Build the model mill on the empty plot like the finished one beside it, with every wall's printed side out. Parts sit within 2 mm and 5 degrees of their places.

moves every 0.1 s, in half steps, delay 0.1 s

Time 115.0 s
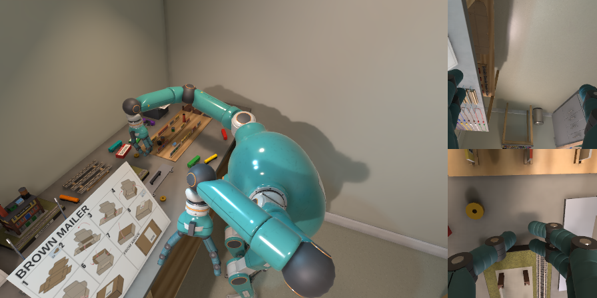C540 R424702491509600496592490463013t500484645i512515647m488515647e477652547 L486668336489588453597500477126t500575645i512426647m488426647e544619308

R576502602500502500500
R575500600
R572500599
R573502601
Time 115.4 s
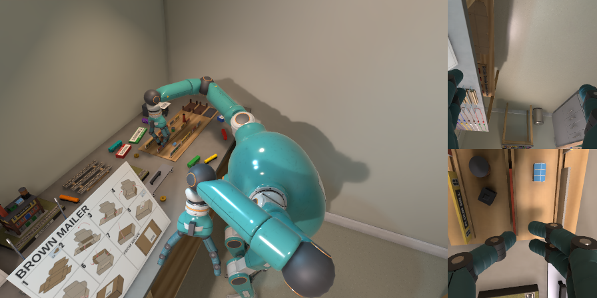C540 R441702513508600495592491462013t500484645i512515647m488515647e499647563 L487668336489588453597500477126t500575645i512426647m488426647e544619308

R575500600
R576500602500502500500
R574500598
R572500599502502499500
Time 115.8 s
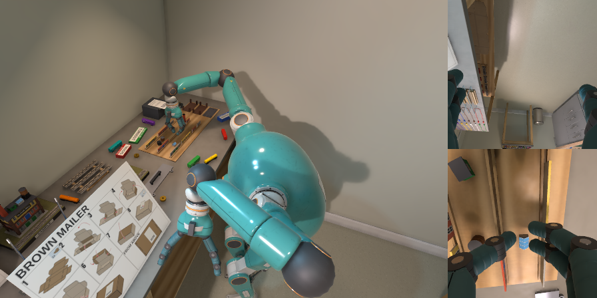C540 R457703536508600495592491461013t500484645i512515647m488515647e524639568 L487668336489588453597500477126t500575645i512426647m488426647e544619308

R573500601e598470495
R571502598e589478491
R565504587
R557506576500502500500
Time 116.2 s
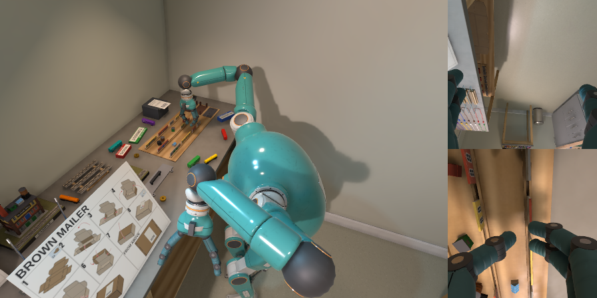C540 R472703557508600496591491461013t500484645i512515647m488515647e544633566 L487668336489588453597500477126t500575645i512426647m488426647e543618308

R540512555
R528520537
R514518520
R505508509
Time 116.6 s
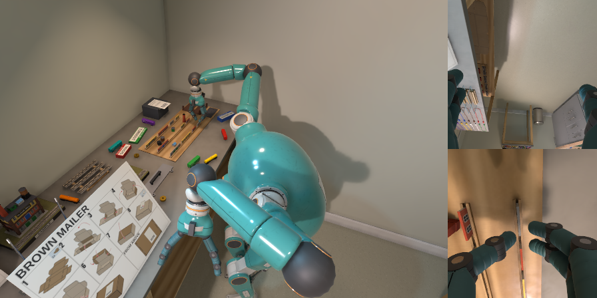C540 R480706568507600495591491460013t500484645i512515647m488515647e549631564 L487668336489588453597500477126t500575645i512426647m488426647e544618308

hold
R500500500
hold
R498508501502500499500
R497518502
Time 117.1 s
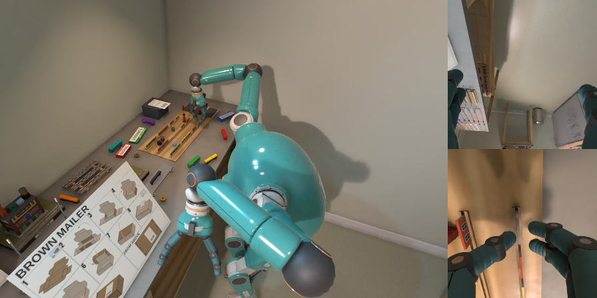C540 R480707569507600496591491460013t500484645i512515647m488515647e549631564 L487668336489588453597500477126t500575645i512426647m488426647e544618308

R497528502
R498532501
R500524500
R500510500503498501500
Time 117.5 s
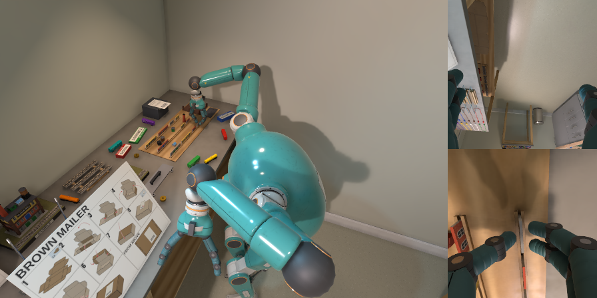C540 R480713569508600496591491460013t500484645i512515647m488515647e547632565 L487668336489588453597500477126t500575645i512426647m488426647e544618308

hold
R500500500500500500500t500501500i500499500m500499500
Rt500504500i500495500m500495500
hold
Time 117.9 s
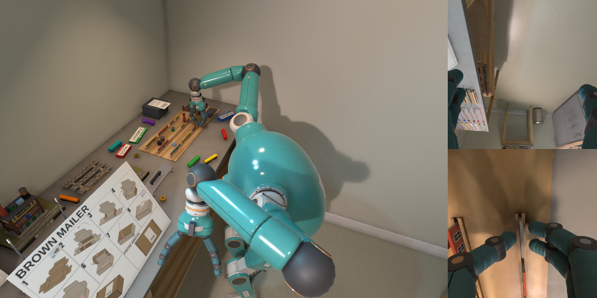C540 R480713569508600497591492460013t500485645i512514647m488514647e547632565 L487668336489588453597500477126t500575645i512426647m488426647e544618308

Rt500504500i500495500m500495500
Rt500504500i500495500m500495500
Rt500504500i500495500m500495500
Rt500504500i500495500m500495500
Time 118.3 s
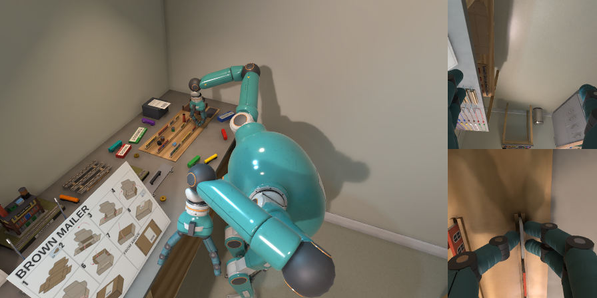C540 R480713569508600497591492460002t500490645i512509647m488509647e547632565 L487668336489588453597500477126t500575645i512426647m488426647e544618308

Rt500502499i500498499m500498499
Rt500512494i500491495m500491495
Rt500522487i500483491m500483491
Rt500526484i500480489m500480489
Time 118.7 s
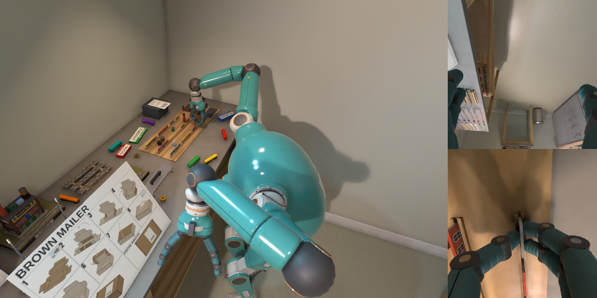C540 R480713569508600497591492460000t500491645i512506646m488507646e547632565 L487668336489588453597500477126t500575645i512426647m488426647e543618308

hold
Ri500480489m500480489
hold
hold
R499482498
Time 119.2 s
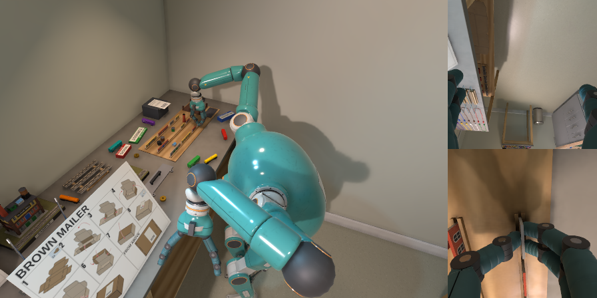C540 R480713569508600497591492460000t500492644i512506646m488506646e547632565 L487668336489588453597500477126t500575645i512426647m488426647e544618308

R498464497e509504500
R489450485
R477446467500496500500
R455462436500488500500
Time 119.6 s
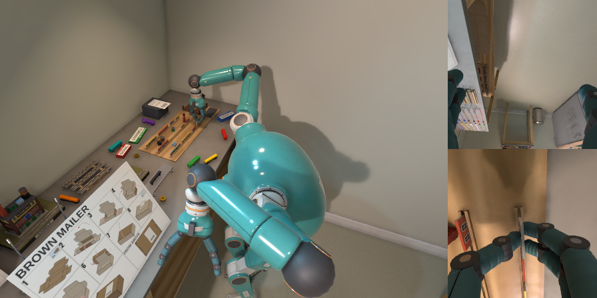C540 R478705567508600497591492460000t500492644i512506646m488506646e547632565 L487668336489588453597500477126t500575645i512426647m488426647e544618308

R435482408500480500500
R425494395499468498500
R427496394499458498500
R428498396500452500500
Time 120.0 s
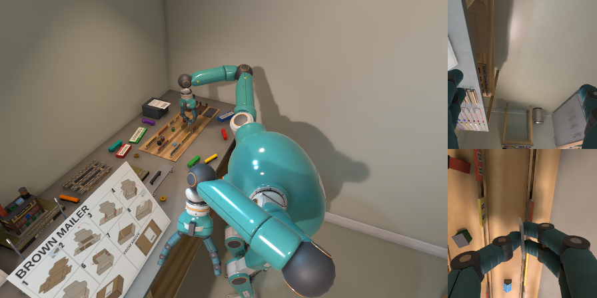C540 R464701547509600499597491479000t500492644i512506646m488506646e529637568 L486668336489588453597500477126t500575645i512426647m488426647e544618308

R426498393500448500500
R423498392500444500500e375540481
R424498394499444498500e376534467
R427496394499446498500
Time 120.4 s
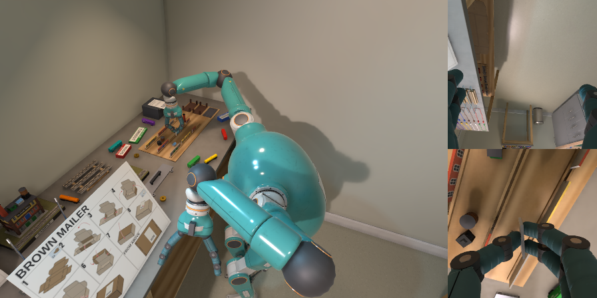C540 R448700523509600502598491519000t500492644i512506646m488506646e502645564 L487668336489587453597500477126t500575645i512426647m488426647e544618308

R427498394500446500500
R426496393498444501500
R426498393498444501500
R427498394500444500500
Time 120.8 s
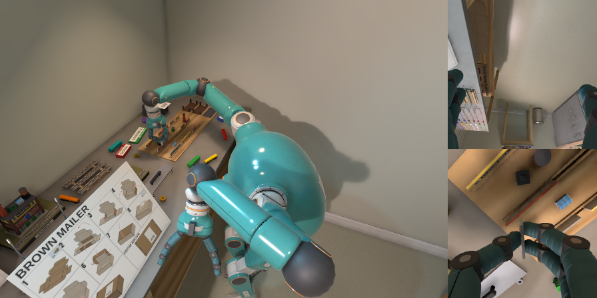C540 R432699500508600505581490557000t500492644i512506646m488506646e477652548 L487668336489588453597500477126t500575645i512426647m488426647e544618308

R430498395500446500500e420502403
R430498397500448500500e434484399
R431498401501452502500e444482396
R439502413501462502500
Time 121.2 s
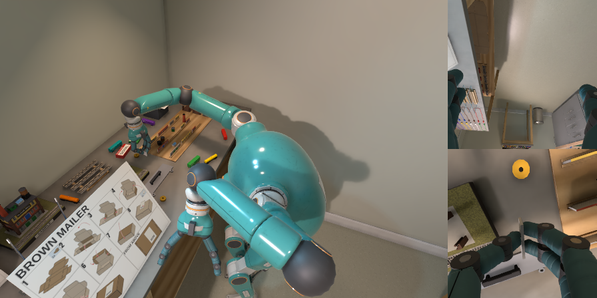C540 R417699477506599509552490585000t500492644i512506646m488506646e462650525 L487668336489587453597500477126t500575645i512426647m488426647e543618308

R451504429499474503500
R465516451498486501500
R479522471498494501500
R490516487
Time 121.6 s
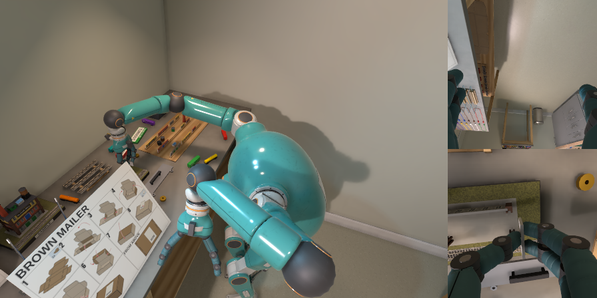C540 R408701463504599509537490592000t500492644i512506646m488506646e457652512 L487668335489588453597500477126t500575645i512426647m488426647e544618308

hold
R500500500
hold
hold
R501506502
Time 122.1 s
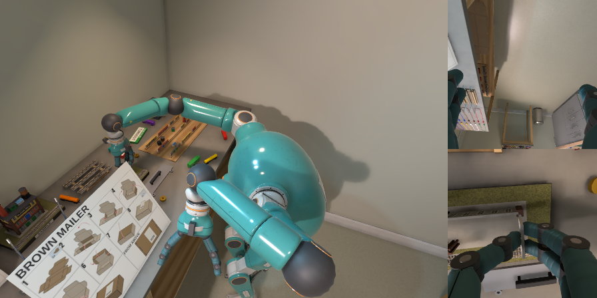C540 R407702462504600509537490592000t500492644i512506646m488506646e457652511 L487668336489588453597500477126t500575645i512426647m488426647e544618308

R502512503498500501500
R501516502
R500514500498500501500
R500508500
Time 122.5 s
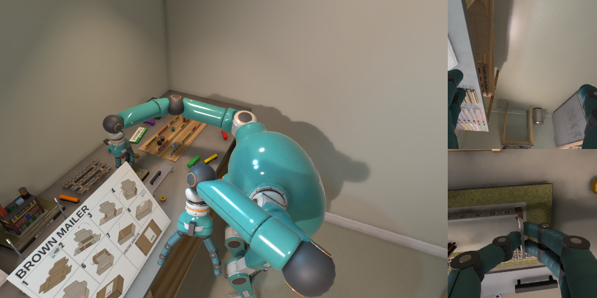C540 R407705463503600508537492592000t500492644i512506646m488506646e457654513 L487668336489588453597500477126t500575645i512426647m488426647e544618308

hold
hold
R500490500
R500482500
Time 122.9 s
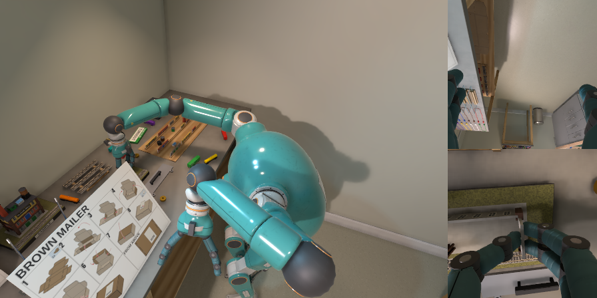C540 R407705463503600508537492593000t500492644i512506646m488506646e457654513 L487668336489588453597500477126t500575645i512426647m488426647e544618308

R500486500
hold
R500500500
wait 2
R500506500
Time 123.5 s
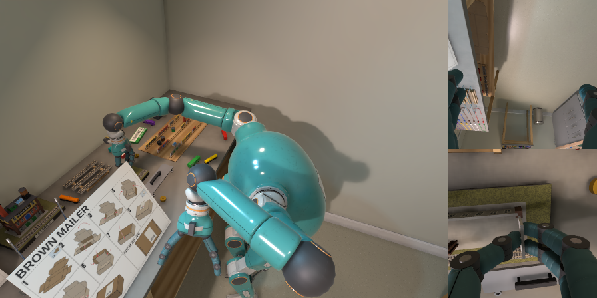C540 R407703463503600508537492593000t500492644i512506646m488506646e457653513 L487668336489588453597500477126t500575645i512426647m488426647e543618308

R499510498502502499500
R499512498
R500510500502502499500
R500508500
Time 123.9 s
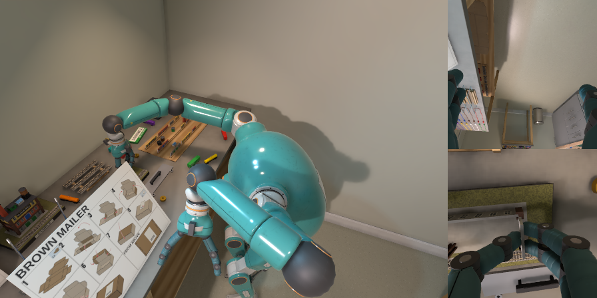C540 R407705463503600509538491592000t500492644i512506646m488506646e457653512 L487668336489588453597500477126t500575645i512426647m488426647e543618308

hold
hold
hold
R500506500
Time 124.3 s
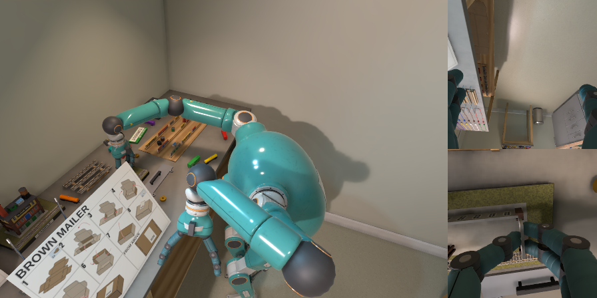C540 R407706463504600509538490592000t500492644i512506646m488506646e456654512 L487668336489588453597500477126t500575645i512426647m488426647e543618308

R500514500
R500522500
R500526500t500518490i500484492m500485492
R500518500t500506497i500494498m500495498
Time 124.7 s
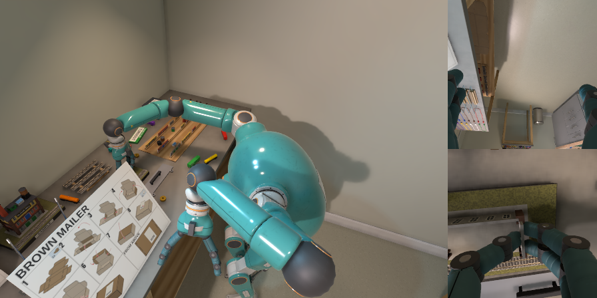C540 R407710463504600509538491592000t500492644i512506646m488506646e456656512 L487668336489588453597500477126t500575645i512426647m488426647e544618308

R500508500502500499500t500499500i500501500m500501500
Rt500498500i500502500m500502500
Rt500497500i500503500m500503500
Rt500496500i500504500m500504500
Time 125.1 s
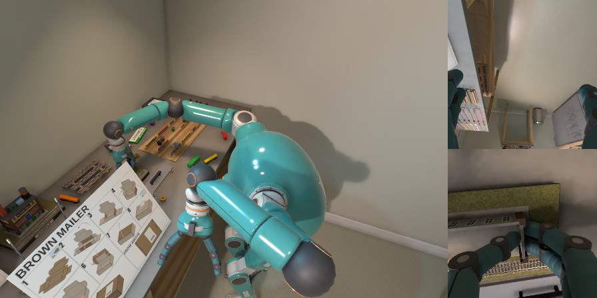C540 R407711463504599510538490592002t500489644i512508646m488509646e456656512 L487668336489588453597500477126t500575645i512426647m488426647e544618308

Rt500494500i500506500m500506500
Rt500496500
Rt500498501
hold
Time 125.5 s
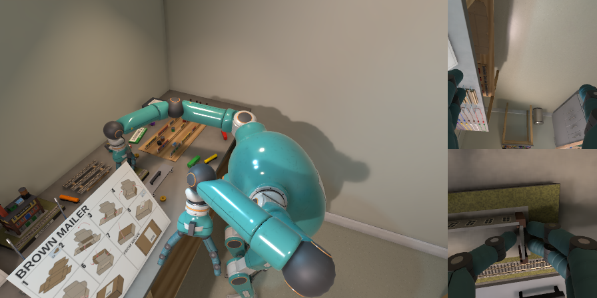C540 R407711463504599510538490592012t500484645i512514646m488514646e456656512 L487668336489588453597500477126t500575645i512426647m488426647e544618308

hold
Ri500501500
hold
R500496500t500499500
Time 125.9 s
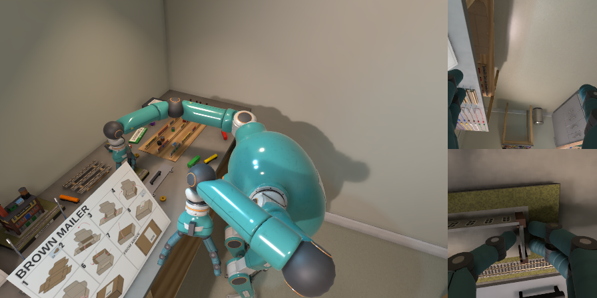C540 R407711463504599510538490592013t500484645i512515646m488515646e456656512 L487668336489588453597500477126t500575645i512426647m488426647e544618308

R500484500
R500468504
R506458522500502500500
R515460547500508500500
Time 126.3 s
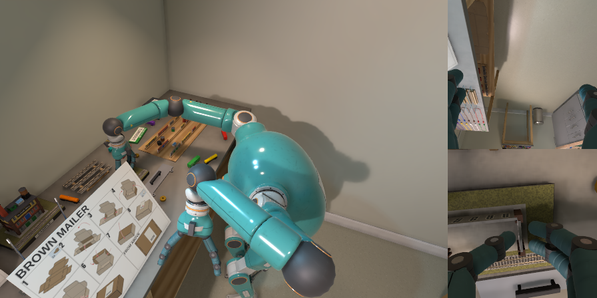C540 R407705464504599510539490592014t500484645i512515646m488515646e457653513 L487668335489588453597500477126t500575645i512426647m488426647e544618308

R526476579500518500500
R534494605498530501500
R539500618498542501500
R539502618500552500500
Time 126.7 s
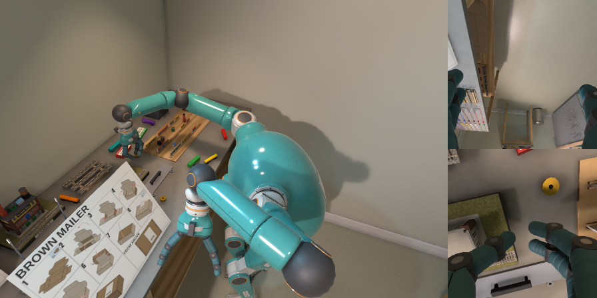C540 R414702485505600508558491581014t500484645i512515646m488515646e466652533 L486668336489588453597500477126t500575645i512426647m488426647e544618308

R538502616500556500500
R538502616500558500500
R539500618499560498500e571486573
R536502617499558498500e570482559
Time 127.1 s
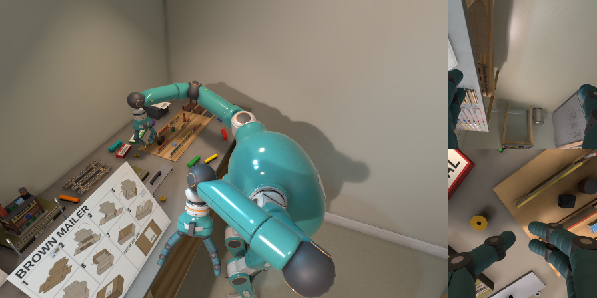C540 R422702511508600504587491549014t500484645i512515646m488515646e480650550 L487668336489588453597500477126t500575645i512426647m488426647e544618308

R537502619500558500500
R539502618500558500500
R538500616501558502500
R538500616502558499500
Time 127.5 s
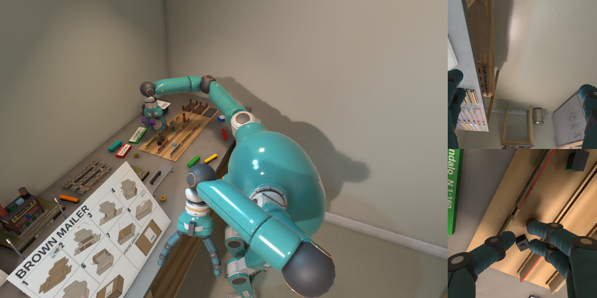C540 R430703537508600500599492507014t500484645i512515646m488515646e497647561 L487668336489588453597500477126t500575645i512426647m488426647e544618308

R537500615500556500500
R536502608500552500500
R531504595500542500500
R525508578503532501500
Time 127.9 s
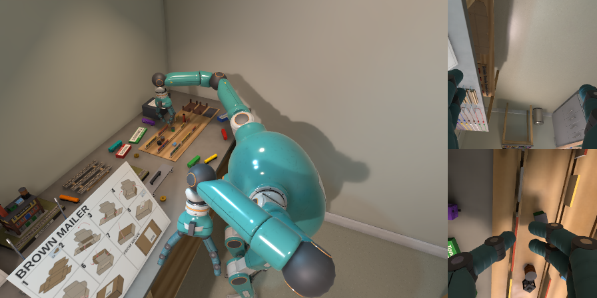C540 R438703560508600497595491469014t500484645i512515646m488515646e508645566 L487668336489588453597500477126t500575645i512426647m488426647e544618308

R518516556503520501500
R512520537500510500500
R505514518
hold
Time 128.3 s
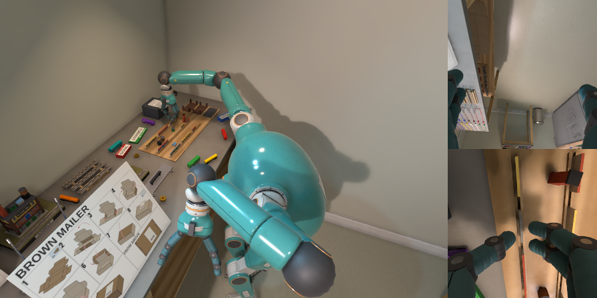C540 R440706569508600496591491460014t500484645i512515646m488515646e511645567 L487668336489588453597500477126t500575645i512426647m488426647e544618308

hold
R499502498
R498512497
R500524496500498500500
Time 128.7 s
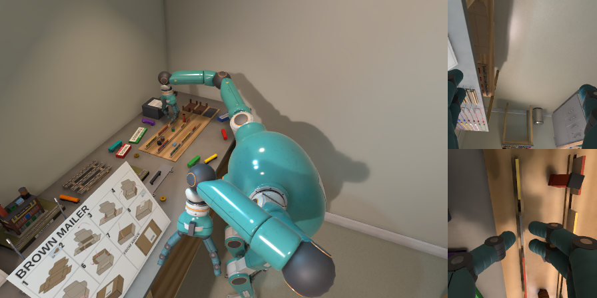C540 R440707569508600496591492460014t500484645i512515646m488515646e511645567 L487668336489588453597500477126t500575645i512426647m488426647e544618308

R501532497
R499534498
R500522500
hold
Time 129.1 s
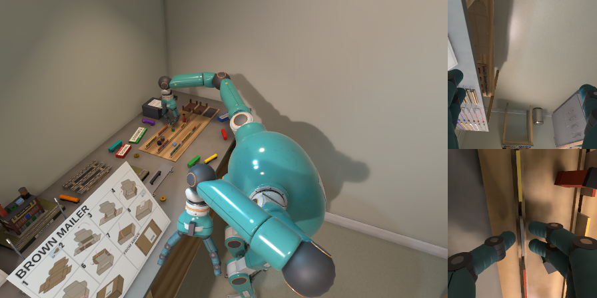C540 R440714568508600496592491461014t500484645i512515646m488515646e511646567 L487668336489588453597500477126t500575645i512426647m488426647e544618308

hold
Rt500504500i500497500m500497500
Rt500505500i500496500m500496500
Rt500505500i500496500
Rt500505500i500496500m500496500
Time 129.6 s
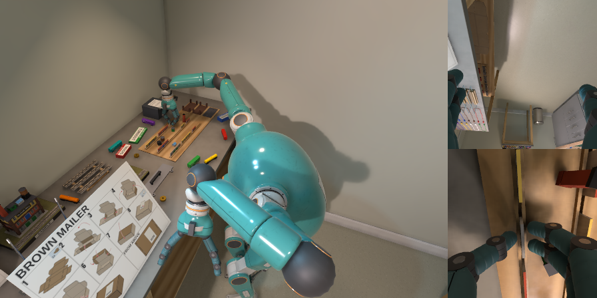C540 R440714569508600496592492461008t500487645i512512646m488512646e511646567 L487668336489588453597500477126t500575645i512426647m488426647e544618308

Rt500505500i500496500m500496500
Rt500505500i500496500m500496500
Rt500504500i500495500m500496500
Rt500505498i500497499m500497499
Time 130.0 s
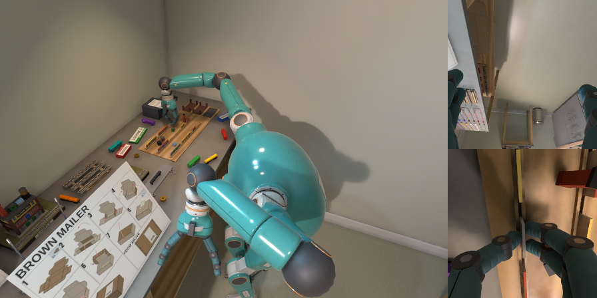C540 R440714569508600496592492461001t500491646i512509647m488509647e511646567 L487668336489588453597500477126t500575645i512426647m488426647e544618308

Rt500515492i500489495m500489495
Rt500524485i500482490m500482490
Rt500526483i500480489m500480489
R500498500t500526484i500479489m500479489
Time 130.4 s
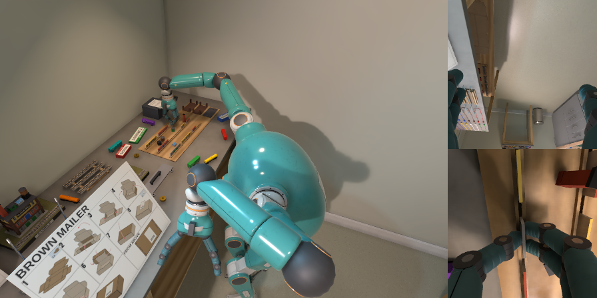C540 R440714569508600496592492461000t500493645i512508646m488508646e511646567 L487668336489588453597500477126t500575645i512426647m488426647e543618308

R500484500
R498468497
R495452487
R490444469500502500500
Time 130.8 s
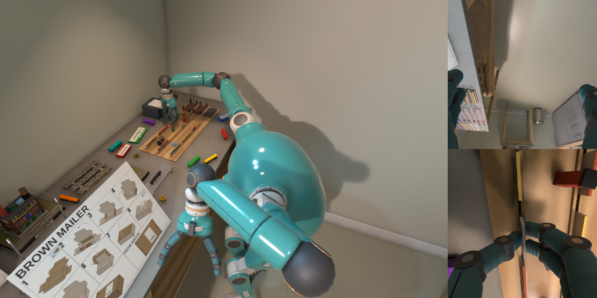C540 R440709568508600496592492461000t500494645i512507646m488507646e511645567 L487668336489588453597500477126t500575645i512426647m488426647e544618308

R479460434499508498500
R466480400501516497500
R460492385502524499500e451504482
R460496385500532500500e446504478
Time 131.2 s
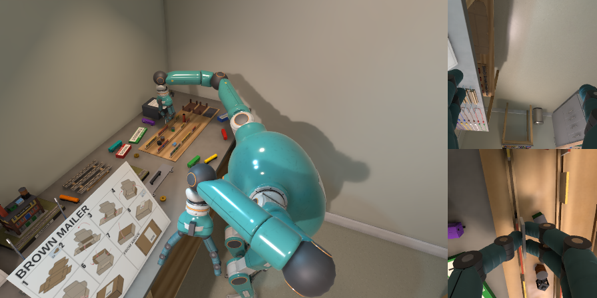C540 R435701551508600496588491453000t500494645i512507646m488507646e503646564 L487668336489588453597500477126t500575645i512426647m488426647e544618308

R460496380498540501500e441506473
R461498382497546499500e438506468
R460498385498548501500
R459498383500550500500
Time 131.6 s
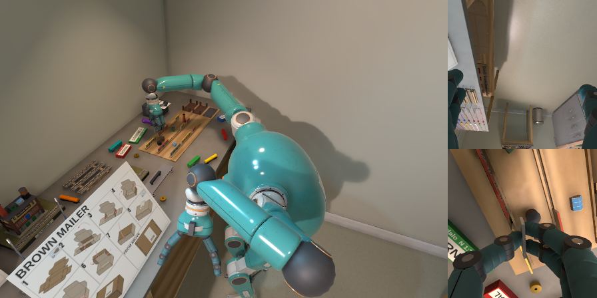C540 R426700526507600494569491429000t500494645i512507646m488507646e490647557 L487668336489588453597500477126t500575645i512426647m488426647e543618308

R459496383498550501500
R460498385498550501500
R462498384498550501500
R460496380498552501500
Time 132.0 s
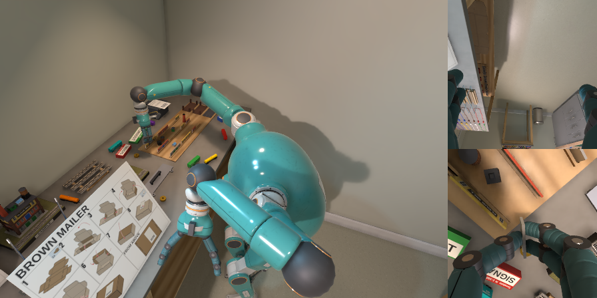C540 R418700500504600491539491408000t500494645i512507646m488507646e476649546 L487668336489588453597500477126t500575645i512426647m488426647e544618308

R461498382498550501500
R459498383500550500500
R459496383498550501500e447492410
R461496382498550501500
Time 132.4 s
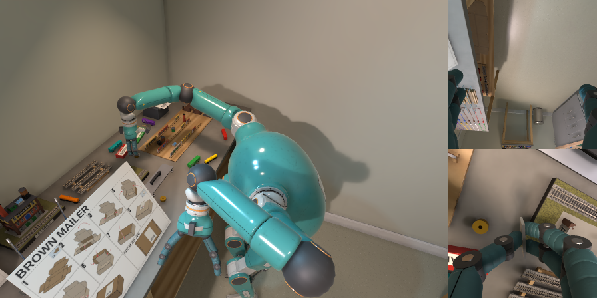C540 R409699474501600490502490401000t500494645i512507646m488507646e463649528 L487668336489587453597500477126t500575645i512426647m488426647e544618308

R461496386498546501500
R465498393498538501500
R469500408499530503500
R474506425501522502500
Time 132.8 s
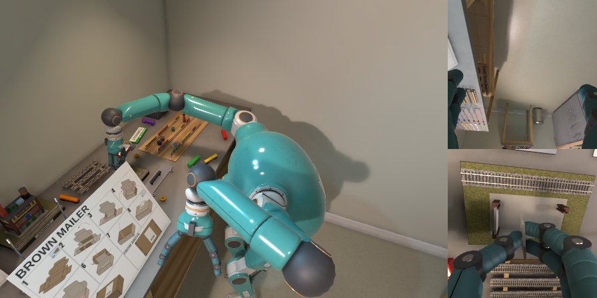C540 R402699449497599490471490405000t500494645i512507646m488507646e456648506 L487668336489588453597500477126t500575645i512426647m488426647e544618308

R481514446500512500500
R489522467498506501500
R495518487
hold
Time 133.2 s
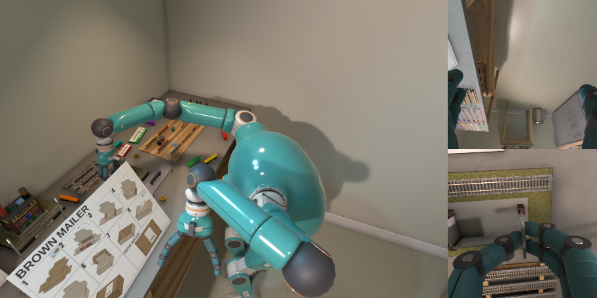C540 R398702439496599490463489408000t500494645i512507646m488507646e454650497 L487668335489588453597500477126t500575645i512426647m488426647e544618308

hold
hold
R501506502
R503512501
